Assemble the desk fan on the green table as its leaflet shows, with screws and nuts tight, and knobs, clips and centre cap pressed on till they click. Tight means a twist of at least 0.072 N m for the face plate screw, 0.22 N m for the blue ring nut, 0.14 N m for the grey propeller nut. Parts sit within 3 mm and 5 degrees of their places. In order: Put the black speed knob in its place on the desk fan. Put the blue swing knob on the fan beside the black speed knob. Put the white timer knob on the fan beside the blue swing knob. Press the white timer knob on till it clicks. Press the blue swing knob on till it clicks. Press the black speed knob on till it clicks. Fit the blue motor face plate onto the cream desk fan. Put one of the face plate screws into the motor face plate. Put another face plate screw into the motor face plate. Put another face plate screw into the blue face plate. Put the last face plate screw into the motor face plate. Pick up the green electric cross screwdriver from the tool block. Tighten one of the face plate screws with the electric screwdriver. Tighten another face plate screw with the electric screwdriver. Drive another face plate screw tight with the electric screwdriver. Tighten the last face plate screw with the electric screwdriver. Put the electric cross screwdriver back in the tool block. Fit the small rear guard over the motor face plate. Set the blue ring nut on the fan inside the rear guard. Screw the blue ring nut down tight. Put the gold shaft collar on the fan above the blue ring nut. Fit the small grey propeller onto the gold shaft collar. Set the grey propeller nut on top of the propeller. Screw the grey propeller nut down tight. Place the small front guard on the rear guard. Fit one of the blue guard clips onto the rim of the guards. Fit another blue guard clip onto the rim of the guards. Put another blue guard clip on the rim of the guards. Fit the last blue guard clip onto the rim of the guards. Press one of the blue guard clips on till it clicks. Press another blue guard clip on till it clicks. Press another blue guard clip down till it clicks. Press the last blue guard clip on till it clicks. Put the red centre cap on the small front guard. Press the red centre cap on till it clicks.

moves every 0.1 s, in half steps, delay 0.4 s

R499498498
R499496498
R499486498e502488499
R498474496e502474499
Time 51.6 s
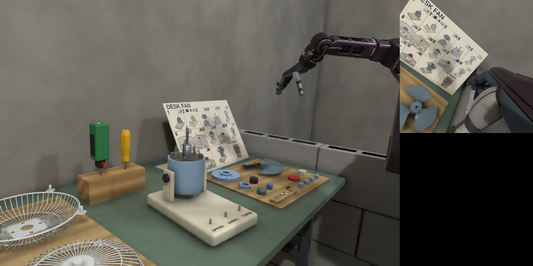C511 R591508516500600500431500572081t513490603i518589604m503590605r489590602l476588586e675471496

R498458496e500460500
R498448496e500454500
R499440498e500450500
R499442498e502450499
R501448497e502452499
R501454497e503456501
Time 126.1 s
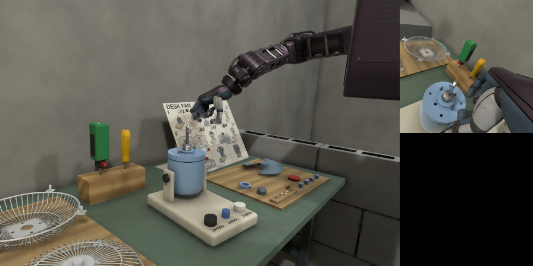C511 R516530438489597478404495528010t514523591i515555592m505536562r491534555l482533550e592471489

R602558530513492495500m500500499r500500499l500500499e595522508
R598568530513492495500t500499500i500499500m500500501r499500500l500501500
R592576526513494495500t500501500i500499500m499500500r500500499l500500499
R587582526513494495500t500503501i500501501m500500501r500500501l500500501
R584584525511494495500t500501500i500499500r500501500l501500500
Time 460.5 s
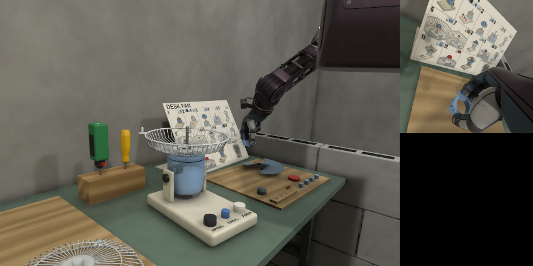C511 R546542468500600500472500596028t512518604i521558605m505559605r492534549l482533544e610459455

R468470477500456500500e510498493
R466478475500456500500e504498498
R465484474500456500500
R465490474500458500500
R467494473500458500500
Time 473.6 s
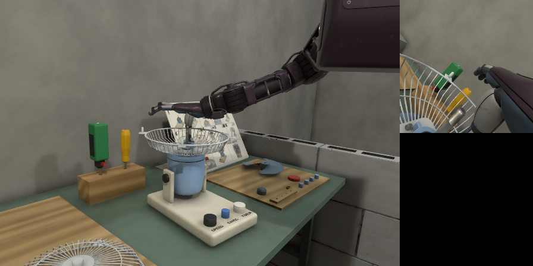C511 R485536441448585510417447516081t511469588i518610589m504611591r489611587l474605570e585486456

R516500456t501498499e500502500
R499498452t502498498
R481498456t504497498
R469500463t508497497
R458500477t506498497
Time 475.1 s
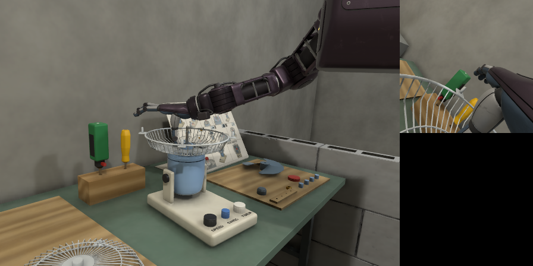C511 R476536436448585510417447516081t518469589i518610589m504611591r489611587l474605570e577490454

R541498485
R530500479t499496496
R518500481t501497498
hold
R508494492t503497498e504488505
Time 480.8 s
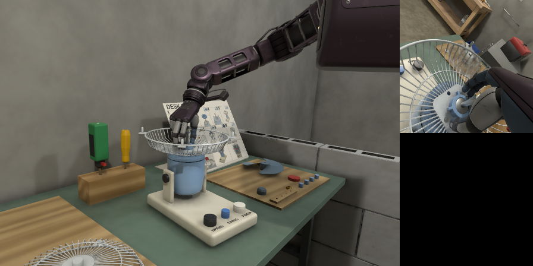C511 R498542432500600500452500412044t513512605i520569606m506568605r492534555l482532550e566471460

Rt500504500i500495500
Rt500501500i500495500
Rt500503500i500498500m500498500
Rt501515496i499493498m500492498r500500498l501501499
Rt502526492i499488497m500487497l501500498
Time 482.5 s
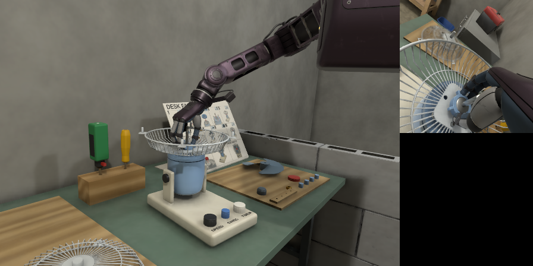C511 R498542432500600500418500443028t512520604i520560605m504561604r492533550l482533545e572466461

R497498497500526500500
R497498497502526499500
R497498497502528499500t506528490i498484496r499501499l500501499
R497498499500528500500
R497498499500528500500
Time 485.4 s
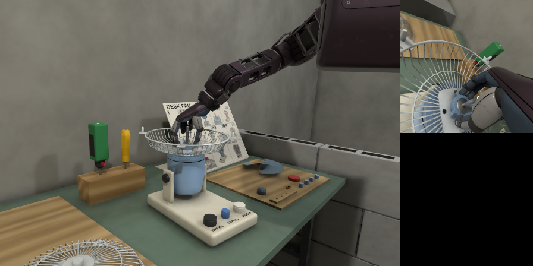C511 R498542432500600500400500507032t507518604i521561605m506563604r491536547l482535543e577473460

Rm500495500l500500503
Rm500494500r500500502l500500502
R501486497l501500501
R501466497l501500501
R499446498r500500502l501500501
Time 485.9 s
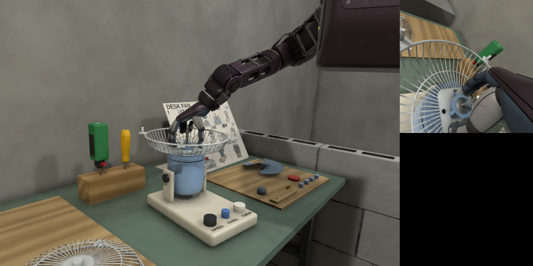C511 R498542432500600500400500507054t512507604i520571605m505575605r491534552l482533547e577473460

R499438498
R499440498l500500501
R499450498
R499470498
R498484496
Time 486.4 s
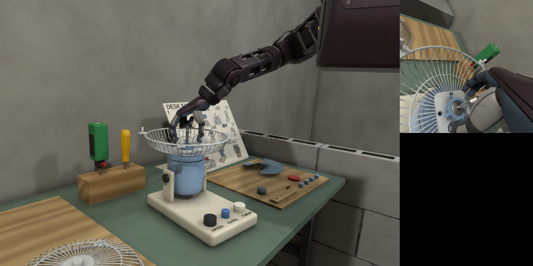C511 R498536432500600500400500507051t513508604i520571605m505571605r492534554l482533549e578470461

hold
hold
hold
hold
Rt500498501i499503501m500495498
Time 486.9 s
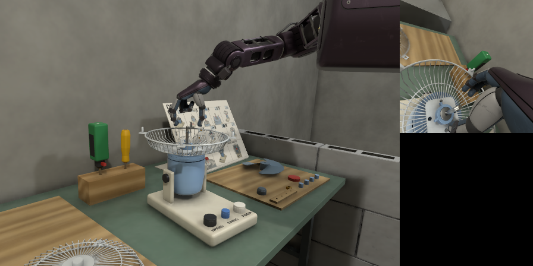C511 R498527432500600500400500507051t513508604i520571605m505571605r492534555l482533550e579467461

Rt500492501i497510501m499482490
Rt500486500i495514500m499471475
Rt500485498i495514497m500473464
Ri495509497m501484471
hold
Rm500498494
Rm500500496
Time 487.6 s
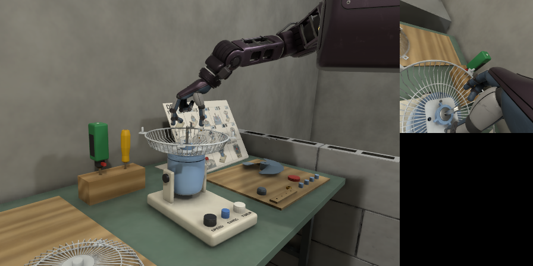C511 R498527432500600500400500507055t512497605i517583606m504547588r492534555l482533550e579467461

hold
Rt500499500m500500498e506512498
Re509522496
Re515534494
Re514538492
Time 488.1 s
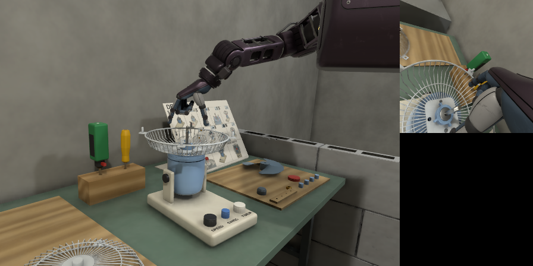C511 R498527432500600500400500507060t512490603i513589603m505537564r492534555l482533550e579467461

Re513540490
Re512542488
Re513546486
Re513548484
Re512550482
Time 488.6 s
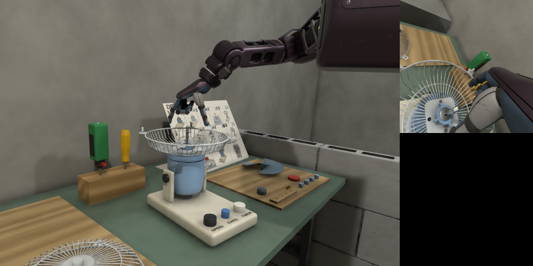C511 R498527432500600500400500507061t512489603i513589603m505537563r492534555l482533550e582475460

Re508552479
Re507554475
hold
Re502520490
hold
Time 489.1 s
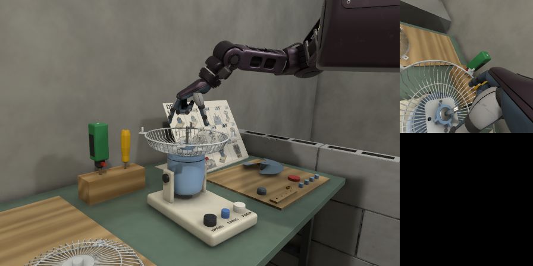C511 R498527432500600499400500507061t512489603i513589603m505537563r492534555l482533550e584486456

hold
hold
R516498513500496500500t500505501i500495501
R536494528497490499500t501510500i500486496
R564492549495484498500t500511496i500483489
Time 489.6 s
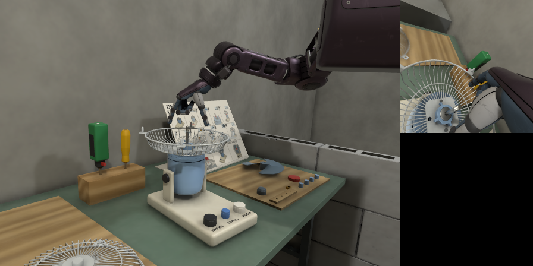C511 R498527432500600500400500507061t512489603i513589603m505537563r492534555l482533550e584491453

R580492561492480497500t500512490i500486487
R591492570490478498500t500511487i501490491
R593492571490476498500t500512490i501490497
R595496570490476498500t501512495i501496500
R595506566492478497500i501495500
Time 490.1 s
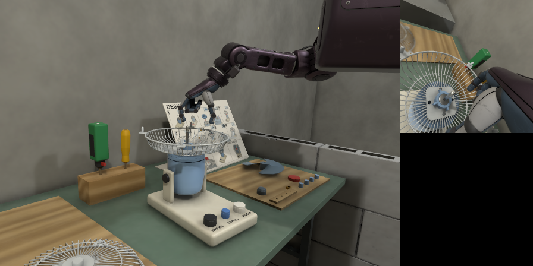C511 R508526440501600497400501498039t513502600i513571595m505537563r492534555l482533550e596479456

R598522561492478497500t500501499i500496499m500500499
R599536554492478497500t500499500i500498500m501500500
R596552542491478499500t500501500m501500500
R593564530491480499500m500500501
R588576519493482499500t500500499i500499500m499500500
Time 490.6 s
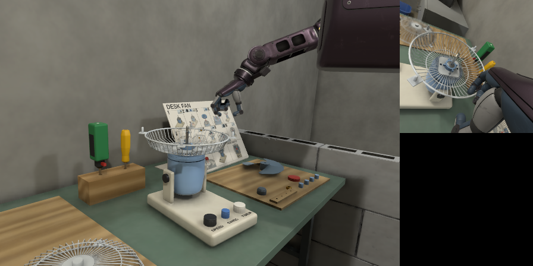C511 R531527456505599490402502480020t514516591i514561592m505537562r492534555l482533550e608452456

R585582512494482496500t500501500i500500499
R582586509495482498500t500501500i500500499
R582588509495484498500i500501500
R582588509495484498500
R582588509495484498500
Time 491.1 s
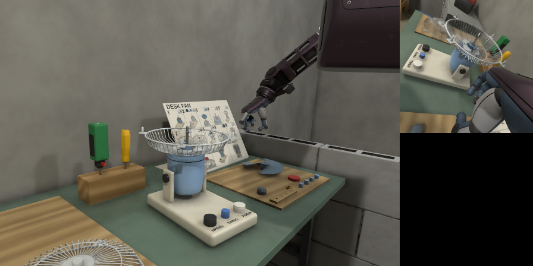C511 R553543463507599485406502465019t514516590i514560591m505537562r492534555l482533550e610453455

R580584509497484497500
R577580508497486497500
R566570507497486497500
R552562504497490497500
R531550502499492498500e491570480
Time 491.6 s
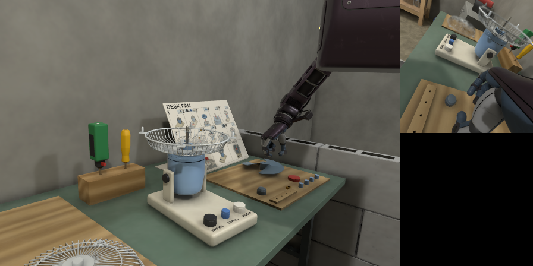C511 R573563466510598481412500453018t514518591i514561591m505537562r492534555l482533550e608467455

R515540500e496558480
R506524498
hold
hold
R497498499
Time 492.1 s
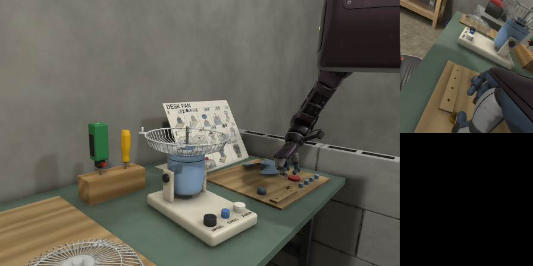C511 R584577467513597480416500446018t514518591i514561591m505537562r492534555l482533550e606484451

hold
R498500501
R498506501
R496510502
R496512502
R496510502
R496510502
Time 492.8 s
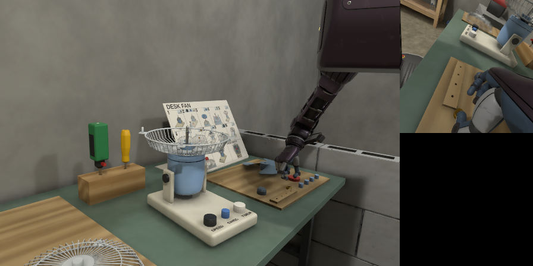C511 R585579468513597480416500446018t514518591i514561591m505537562r492534555l482533550e605486451

R499510503
R498512501
R499512498
R497512499
R497512499
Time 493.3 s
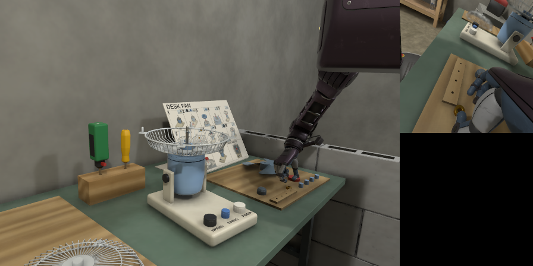C511 R584582468513597480416500446018t514518591i514561591m505537562r492534555l482533550e603490450

R497512499
R499512498
R499512498
R499512498
R499512498
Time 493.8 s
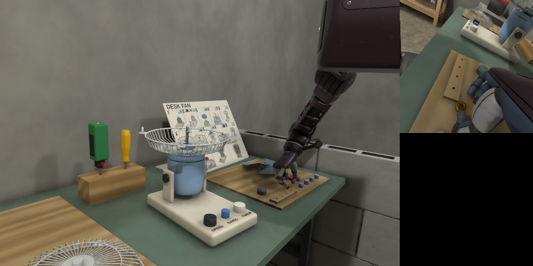C511 R584585469513597480416500446018t514518591i514561591m505537562r492534555l482533550e600495448

R498508496
hold
R498498496
hold
hold
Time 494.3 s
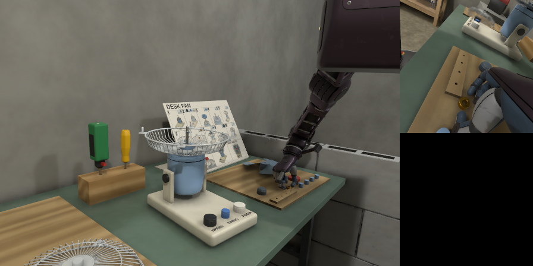C511 R584588469513597480416500446018t514518590i514561591m505537562r492534555l482533550e595500446

hold
hold
hold
R498498494
hold
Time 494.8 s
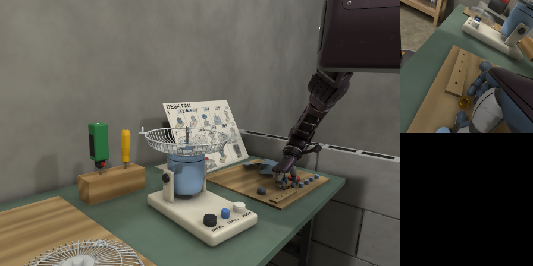C511 R584588469513597480416500446018t514518590i514561591m505537562r492534555l482533550e596500446

R498496494
Rt500501500
R498498496
hold
Rt500499500
Rt501505500i501495500
Ri500495500
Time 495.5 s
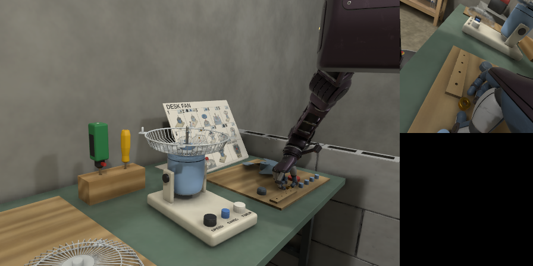C511 R584588469513597480416500446018t514518590i514561591m505537562r492534555l482533550e597499446

Rt500504500i500495500
Rt500502500i500495500
Rt500501500i501495500
Rt500498500i501495500
Rt500496500i501495500
Ri500495500
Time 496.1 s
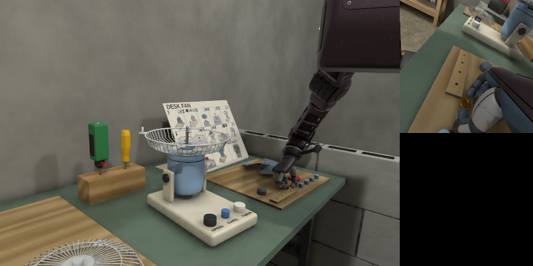C511 R584588469513597480416500446011t514523591i514556592m505536562r492534555l482533550e597499446

Ri500495500
Ri501495500
Ri501495500
Rt500502500i500499499
Rt500505499i500497498m500500498r500500499l500500499
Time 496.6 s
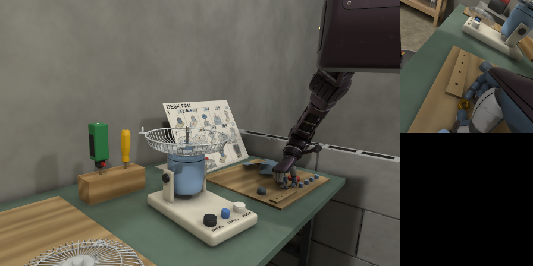C511 R584588469513597480416500446010t514520591i515549592m505536562r492534555l482533550e597499446

Rt500506498i500497497m500500497r500500497l501500498
Rt500505498i501495497
Rm500500497l501500498
R498496496r500500498l500500498
R498490496m500500497r500500498
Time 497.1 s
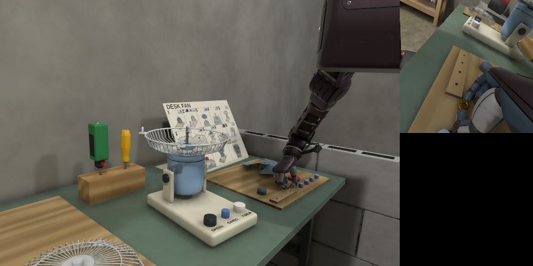C511 R584588469513597480416500446007t514522591i515547592m505536561r492534554l482533549e597499446

R499488498
Rm500500497r500500498l501501498
hold
R498498496
hold
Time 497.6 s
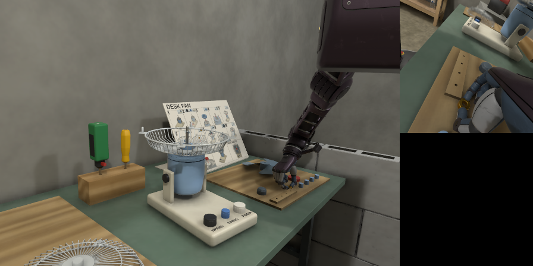C511 R584587469513597480416500446007t514523591i516548592m505536557r492534551l482533546e598497447

Rm500501499r500501499l500501499
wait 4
Re489498505
hold
hold
hold
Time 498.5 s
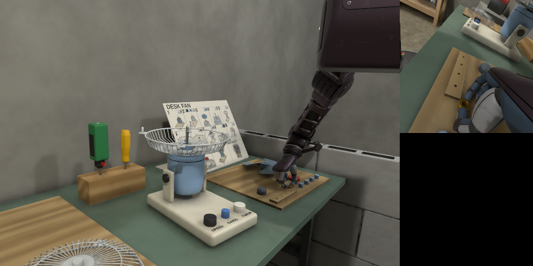C511 R584587469513597480416500446007t514523591i516548592m505537554r492535549l482535544e599497447

hold
R498474496
R494450496500502500500
R472424495500504500500
R446412490500506500500e542408523
R421408488500506500500
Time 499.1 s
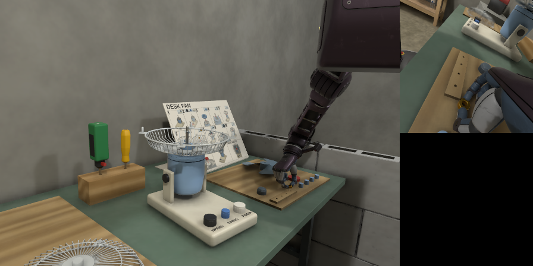C511 R584587468513597480416500446007t514523591i516548592m505537554r492535549l482535544e599495448

R409410486500508500500
R403414487498510501500
R403416487498510501500
R406416488498510501500
R405416486498510501500
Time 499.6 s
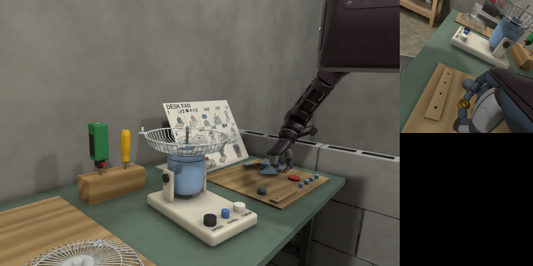C511 R573569467513597480414501449007t514523591i516548592m505537554r492535549l482535544e607474454

R403418482498510501500
R403424476500510500500
R400428469500510500500
R398436459501512502500
R396446449498512501500
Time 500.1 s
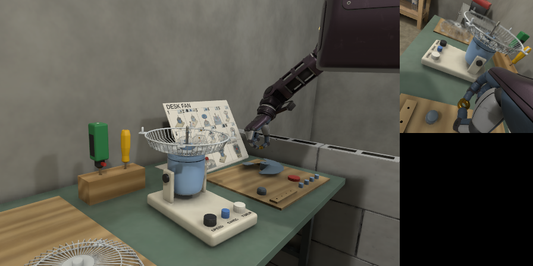C511 R551549464511597479410501456007t514523591i516548592m505537554r492535549l482535544e606464456

R399456441498512501500
R399466432498512501500
R401472425501514502500
R404478421500514500500
R407480424500514500500
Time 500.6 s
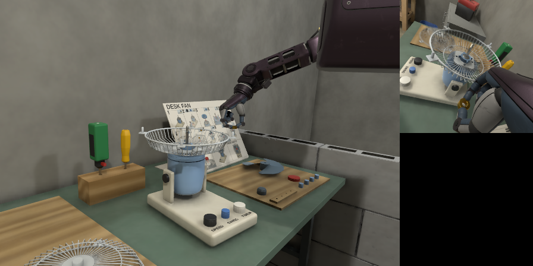C511 R527534456510597478407501464007t514523591i516548592m505537554r492535549l482535544e601469458

R417482433498512501500
R433488444501510502500e445528497
R455502460e462518497
R475514476501504502500
R492516491
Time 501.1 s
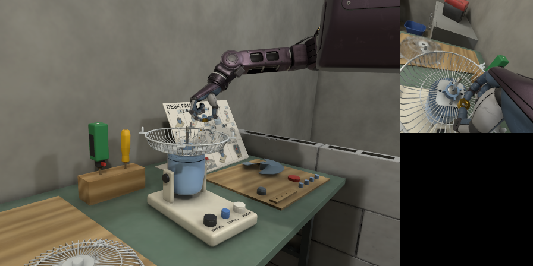C511 R504528439507597477404501474007t514523591i516548592m505537554r492535549l482535544e587479458

hold
R501502497500500500500
hold
hold
R501498497
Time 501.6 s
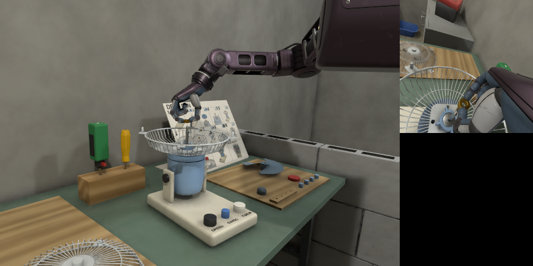C511 R496529433506597476402500478007t514523591i516548592m505537554r492535549l482535544e582483457

R503500497
R505504496
R503508497
R501510497
R501512497
R501512497
R499498498
